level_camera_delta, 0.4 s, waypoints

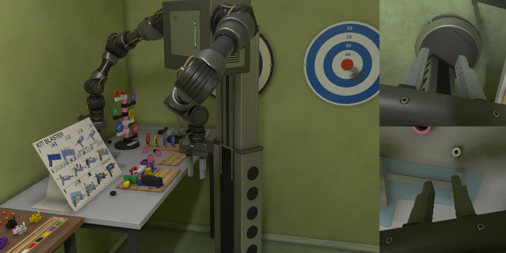R -474 626 2121, 0 100 0, -21 0 98, 25. L 10 535 1409, 0 100 0, -83 0 55, 37. Base. Camera 716, -1 25 97, 100 3 0

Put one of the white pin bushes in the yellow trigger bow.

R477528525500526501500 L500500500 B500500500
